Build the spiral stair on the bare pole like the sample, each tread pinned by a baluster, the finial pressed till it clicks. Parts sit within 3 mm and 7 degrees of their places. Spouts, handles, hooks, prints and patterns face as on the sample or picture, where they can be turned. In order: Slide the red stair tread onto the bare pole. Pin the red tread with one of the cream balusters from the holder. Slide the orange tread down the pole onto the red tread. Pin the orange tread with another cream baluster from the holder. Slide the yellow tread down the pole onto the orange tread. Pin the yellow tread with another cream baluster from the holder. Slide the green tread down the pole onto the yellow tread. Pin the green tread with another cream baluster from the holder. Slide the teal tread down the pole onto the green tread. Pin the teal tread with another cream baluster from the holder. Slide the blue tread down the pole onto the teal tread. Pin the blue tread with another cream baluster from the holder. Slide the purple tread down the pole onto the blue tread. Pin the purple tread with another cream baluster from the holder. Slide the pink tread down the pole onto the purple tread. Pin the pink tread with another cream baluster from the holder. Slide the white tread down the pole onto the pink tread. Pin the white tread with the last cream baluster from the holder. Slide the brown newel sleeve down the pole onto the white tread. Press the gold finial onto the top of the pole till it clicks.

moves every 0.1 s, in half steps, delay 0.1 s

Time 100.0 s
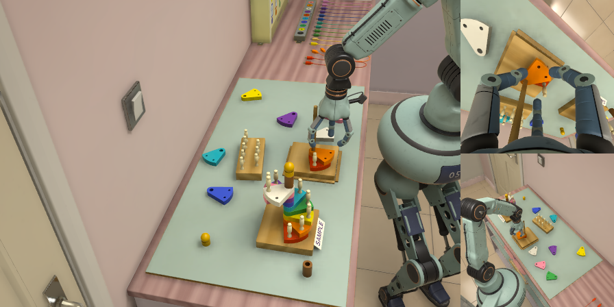C538 R561713537498600499483499402061t500473647i527515646m450529647e627593538

R502492488t500504500i496498500m504497500
R502482473m510494500
R494474451i496498500
R483470433i496498500m510494500
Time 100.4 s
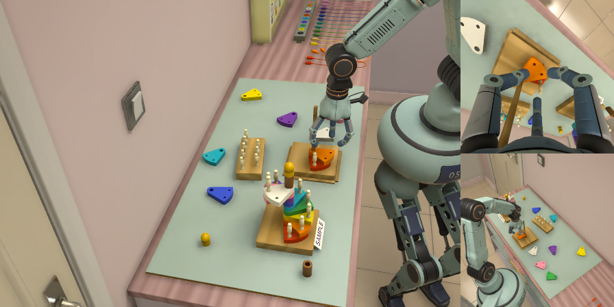C538 R561710533498600500482499402052t500477647i524514646m455526647e628593537

R459470424i497498500m510494500
R437476432m510494500
R419484456498496499500m511494500
R412488486498492499500m511494500
